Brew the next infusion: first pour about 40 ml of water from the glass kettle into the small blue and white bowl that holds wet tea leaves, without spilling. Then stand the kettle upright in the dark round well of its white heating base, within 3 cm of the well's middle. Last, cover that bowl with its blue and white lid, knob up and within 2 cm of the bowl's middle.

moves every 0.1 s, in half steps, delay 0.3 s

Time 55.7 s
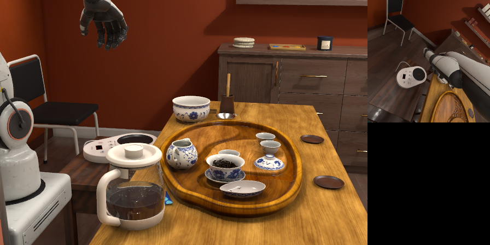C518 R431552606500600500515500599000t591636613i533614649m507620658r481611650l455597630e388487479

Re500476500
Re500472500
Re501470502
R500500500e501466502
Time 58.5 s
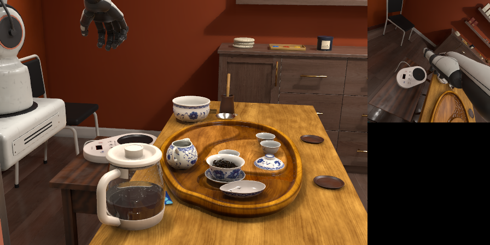C518 R431553606500600499515501599000t591636613i533614649m507620658r481611650l455597630e395434493

hold
hold
hold
R510506502504508498500
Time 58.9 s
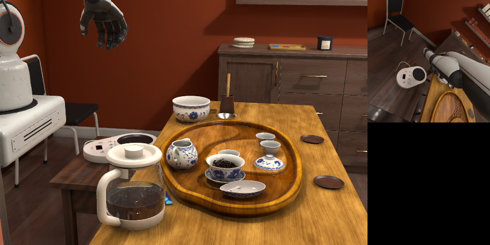C518 R431552606500600499515501599000t591636613i533614649m507620658r481611650l455597630e395433493

R521514508508516499500
R531524510511524500500
R540528511514530496500
R546532510517536495500
R552532508519540494500
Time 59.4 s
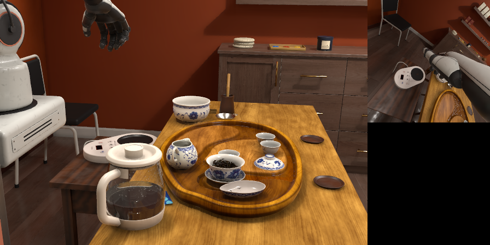C518 R434554608501600503523497597000t592636613i533614649m507620658r481611650l455597630e396433495

R555532502519542494500
R557530495518542492500
R558528487517542490500
R559526480517542490500
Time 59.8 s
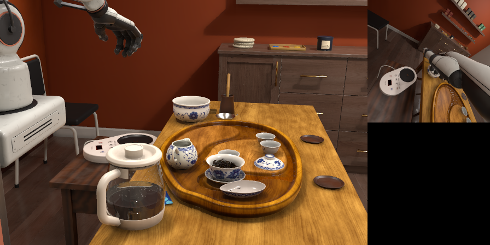C518 R445561611506599515549484586000t592636613i533614649m507620658r481611650l455597630e398433501

R558522472517544488500
R555520467517542488500
R553518461516542486500
R552518455514542487500
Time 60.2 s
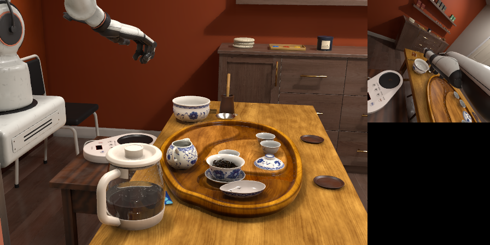C518 R458567609517595525572471563000t592636613i533614649m507620658r481611650l455597630e402435509

R551514447514542487500
R550512441514542487500
R548512435513542485500
R545510430512542484500
